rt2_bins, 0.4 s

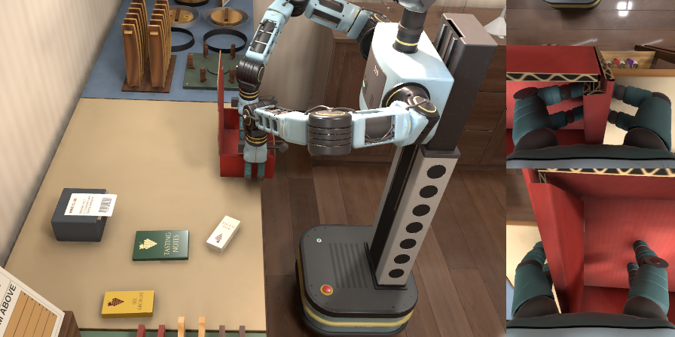R 462 -83 838, 1 -5 -100, -4 100 -5, 112, tips 19 -66 131, 19 67 131, -19 66 131, -19 -66 131. L 445 129 823, 2 0 -100, 1 100 0, 6, tips 19 14 106, 19 -9 104, -19 -9 105, -19 11 105. Base. Camera 518 1216 1803, -5 -75 -66, -100 2 5

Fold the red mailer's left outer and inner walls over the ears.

0 128 128 128 128 128 128 26 128 128 128 128 127 129 128 128 128 128 128 128 129 126 136 128 128 128 208 128 134 130 128 118 130 128 117 130 128 137 130 128 128 128
